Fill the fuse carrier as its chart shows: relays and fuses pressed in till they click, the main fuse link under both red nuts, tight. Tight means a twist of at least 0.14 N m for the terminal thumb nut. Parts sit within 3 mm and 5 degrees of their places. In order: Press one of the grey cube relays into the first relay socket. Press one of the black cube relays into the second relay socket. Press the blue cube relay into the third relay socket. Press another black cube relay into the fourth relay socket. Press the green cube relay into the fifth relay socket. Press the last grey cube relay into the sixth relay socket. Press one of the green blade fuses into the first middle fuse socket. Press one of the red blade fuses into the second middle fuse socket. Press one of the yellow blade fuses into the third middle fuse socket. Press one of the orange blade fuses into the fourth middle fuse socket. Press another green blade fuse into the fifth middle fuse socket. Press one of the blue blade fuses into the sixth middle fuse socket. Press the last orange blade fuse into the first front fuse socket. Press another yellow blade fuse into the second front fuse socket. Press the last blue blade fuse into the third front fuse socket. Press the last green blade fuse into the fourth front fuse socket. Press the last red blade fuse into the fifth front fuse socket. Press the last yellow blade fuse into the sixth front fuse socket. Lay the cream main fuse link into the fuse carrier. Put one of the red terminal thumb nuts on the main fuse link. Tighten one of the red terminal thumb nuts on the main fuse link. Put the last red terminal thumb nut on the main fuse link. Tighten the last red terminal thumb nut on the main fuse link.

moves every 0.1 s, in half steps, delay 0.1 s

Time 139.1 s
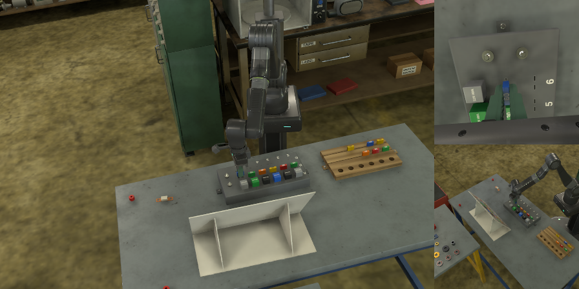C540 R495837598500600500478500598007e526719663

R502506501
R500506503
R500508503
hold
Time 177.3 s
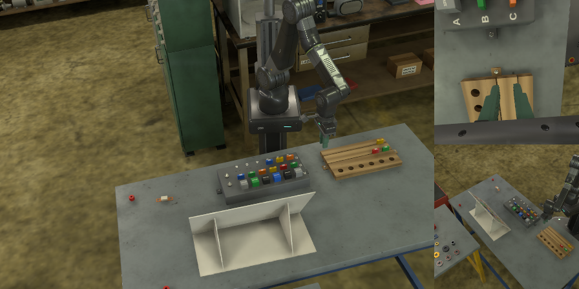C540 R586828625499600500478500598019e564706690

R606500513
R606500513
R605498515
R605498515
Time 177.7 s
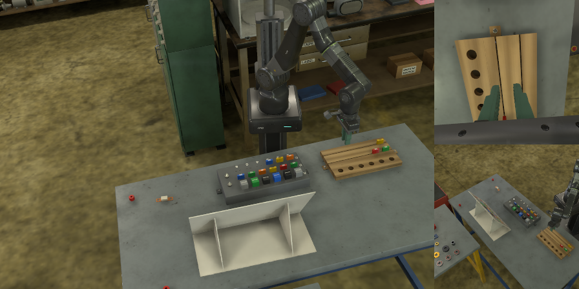C540 R609828627499600500478500598019e574709690

R605498515
R605500515
R603500513
R600508514
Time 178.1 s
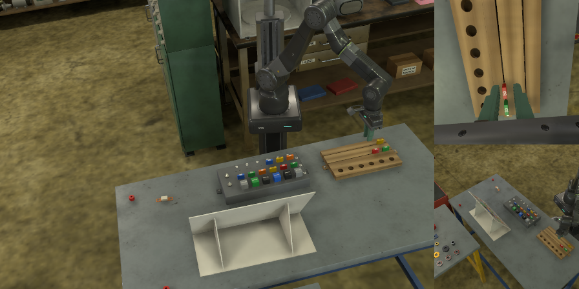C540 R632828630499600500478500598019e585713690

R596522513
R568542511
R535554505
R510548502
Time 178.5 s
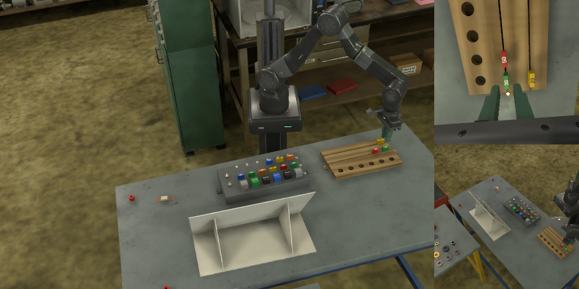C540 R649835633499600500478499598019e597721689

R502532501
R499514502498500499500
hold
hold
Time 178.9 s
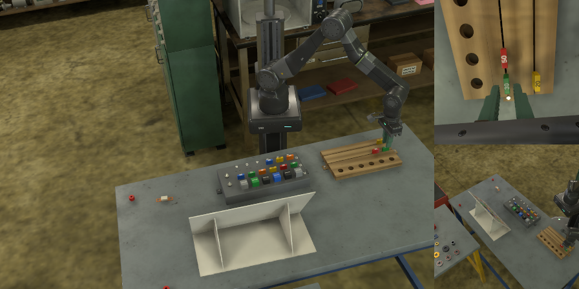C540 R650841633500600500478500598019e601725687

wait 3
R494498501
hold
R497498500
hold
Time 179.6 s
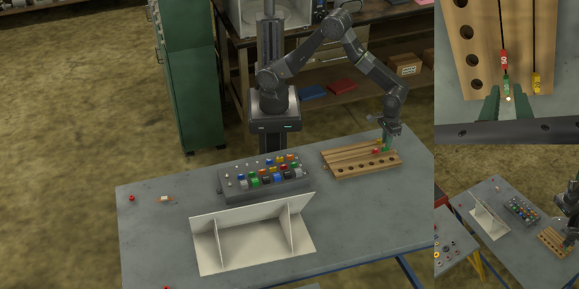C540 R650841633500600500478500598019e601724687

hold
R499508502
R499520502
R499524502
R499522502
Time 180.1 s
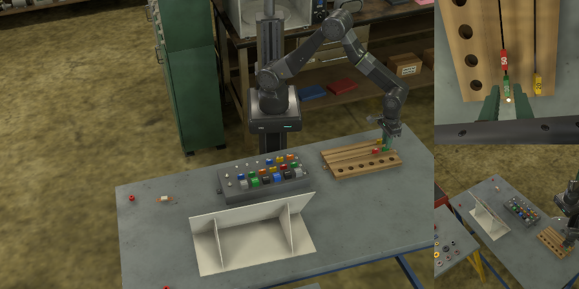C540 R650843633500600500478500598019e602725686

R496520502
R497518500
R499510502
hold
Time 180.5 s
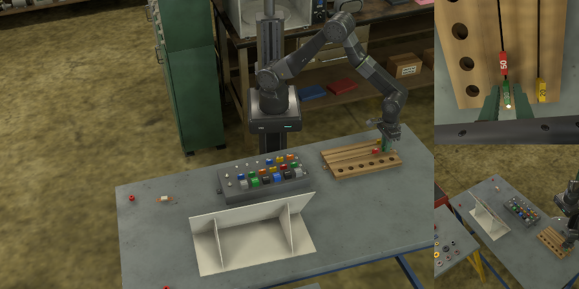C540 R650847633500600500478500598019e603728685

hold
R497496500500500500480
R497498500
hold
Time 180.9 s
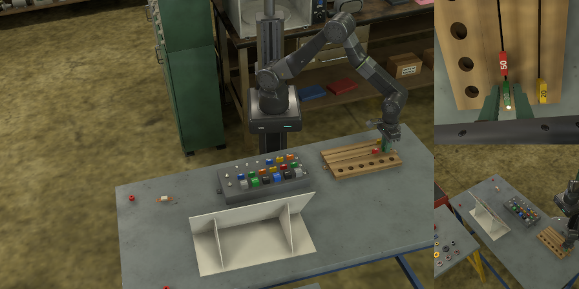C540 R650848633500600500478500598019e603728685

hold
hold
hold
R499482502
R499460502
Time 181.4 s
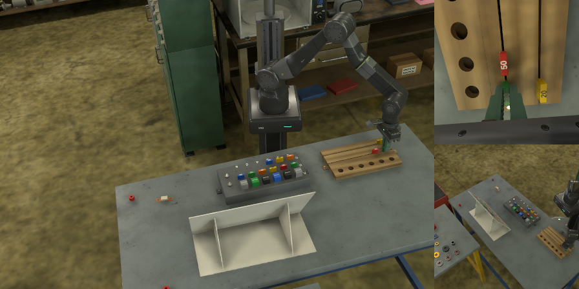C540 R650848633500600500478500598007e603728685

R496434502
R489422502
R461424497
R426438490
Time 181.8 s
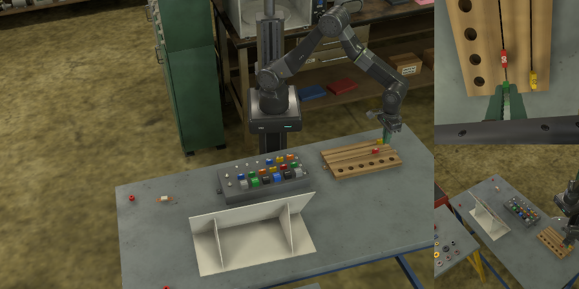C540 R648834633500600500478500598007e598722688

R402464487
R392486488
R389498488
R387498487
